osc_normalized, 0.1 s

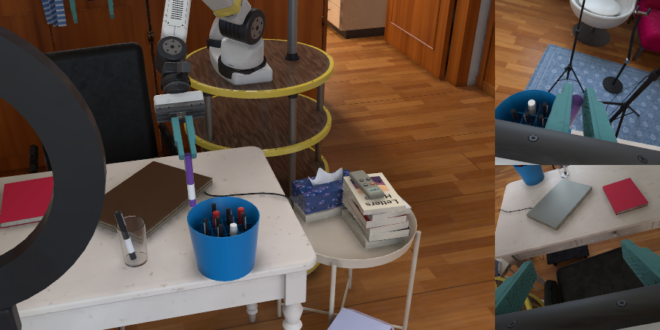R 566 10 1121, -3 79 -62, 100 1 -3, 110. L 369 913 1040, 0 82 -57, 100 0 0, 15. Camera 470 2060 1651, -17 -85 -49, -98 22 -3

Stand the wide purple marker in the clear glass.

[0.002, 0.001, -0.001, 0.000, 0.000, 0.000, -1.00, 0.130, -0.028, -0.002, 0.000, 0.000, 0.000, 1.00]
